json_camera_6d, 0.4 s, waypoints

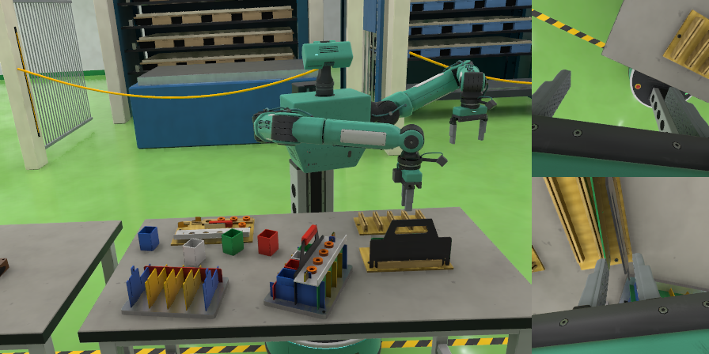R 427 84 1430, 4 94 34, -2 34 -94, 28. L 747 -143 1752, 5 94 34, -97 13 -22, 110. Base. Camera 815, -5 -94 -34
{"right": {"position": [0.427, 0.084, 1.430], "rotation": [0.999, -0.030, -0.037, -0.025, 0.344, -0.939], "gripper": 0.028}, "left": {"position": [0.747, -0.143, 1.752], "rotation": [0.246, 0.323, -0.914, -0.968, 0.129, -0.215], "gripper": 0.110}, "base": [0.000, 0.000, 0.000]}

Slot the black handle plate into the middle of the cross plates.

{"right": {"position": [0.444, 0.091, 1.428], "rotation": [0.999, -0.031, -0.028, -0.016, 0.344, -0.939], "gripper": 0.028}, "left": {"position": [0.746, -0.143, 1.752], "rotation": [0.246, 0.322, -0.914, -0.968, 0.130, -0.215], "gripper": 0.110}, "base": [0.000, 0.000, 0.000]}
